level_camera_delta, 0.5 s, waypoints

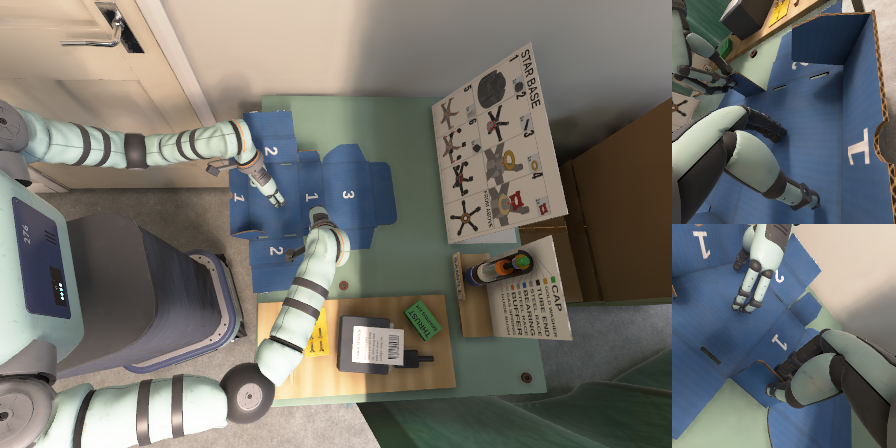R 10 873 238, 0 100 -3, -8 3 100, 0, tips 13 31 104, 19 41 105, 3 42 104. L -126 911 337, -7 99 7, -76 -10 64, 70, tips 12 2 105, 17 -80 106, 4 -80 105. Base. Camera 930, 6 96 27, 100 -7 0

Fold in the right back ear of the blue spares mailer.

R499501500500500500500t502518493i497488494m501496498 L500510501502499504501t500500500i501499500m500499501 B500500500
